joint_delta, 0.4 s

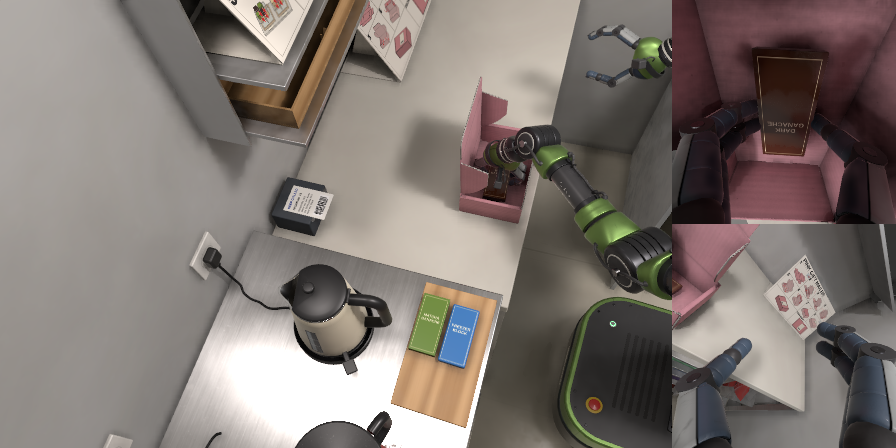R joints 54 -5 137 43 -113 -5, 449 -444 266, 95 -12 -30, 19 -52 83, 72, tips 0 -45 146, 12 44 147, -12 44 147. L joints -44 37 53 -28 -58 -121, 586 -218 22, 1 -14 -99, 100 6 0, 53, tips 0 37 145, 12 -34 146, -12 -32 147. Torso joints 624. Base. Camera 471 605 1386, 30 -36 -88, -91 -38 -16

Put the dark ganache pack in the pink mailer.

R500500500500500500499t500500500i500500500m500500500 L500498503500499499503t500502500i500498500m500498500 B500500500
